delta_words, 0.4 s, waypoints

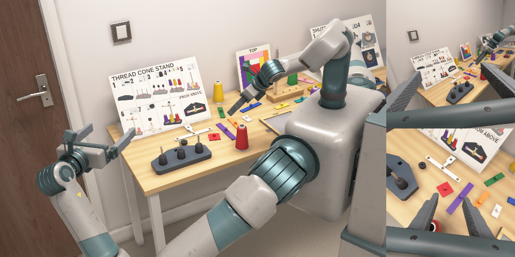R 117 861 1533, -53 78 33, 54 0 84, 52. L -278 625 1025, 32 9 94, 95 -3 -32, 128. Base. Camera 1019, -3 52 85, 100 6 0

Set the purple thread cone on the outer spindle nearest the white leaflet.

R right 115 up 43 away 86 tipaway 1 cw 18 L right 0 B500500500
